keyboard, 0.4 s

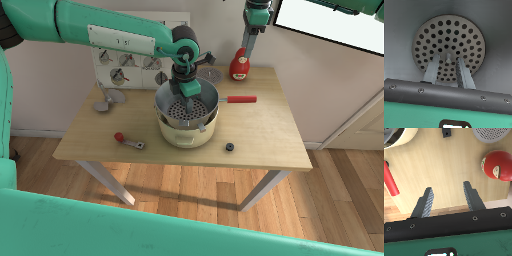R 178 299 553, 0 100 0, 6 0 100, 55. L -19 427 415, 1 100 0, 42 0 -91, 30. Base. Camera 1335, 0 80 60, 100 0 0

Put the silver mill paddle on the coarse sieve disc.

L> a39 r72 w15 j1 z15
